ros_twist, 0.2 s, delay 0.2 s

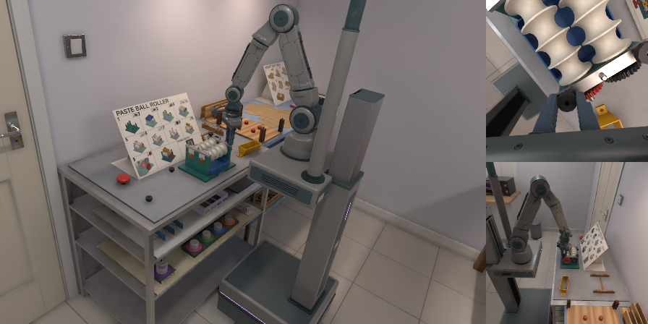R 371 79 150, 0 0 -100, 87 -48 0, 24. Base. Camera -427 1211 804, 47 -74 -48, -80 -58 12

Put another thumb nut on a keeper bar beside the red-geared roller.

twist: {linear: {x: 0.000, y: 0.000, z: 0.000}, angular: {x: 0.00, y: 0.00, z: -2.12}}
gripper: {position: 0.001}
cmd_vel: {linear: {x: 0.000, y: 0.000}, angular: {z: 0.00}}
